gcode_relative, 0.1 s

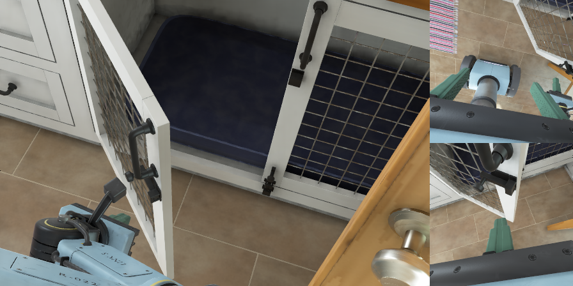R 277 -337 629, 61 -8 -79, -11 -99 3, 0. L 355 -32 896, 0 0 -100, 0 -100 0, 110. Camera -40 -551 1453, 53 12 -84, 30 -95 5

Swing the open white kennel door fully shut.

T1 G91 G1 X0.0 Y0.0 Z-9.5 A0.0 B0.0 C0.0 S0.2
T2 G91 G1 X0.0 Y0.0 Z-9.5
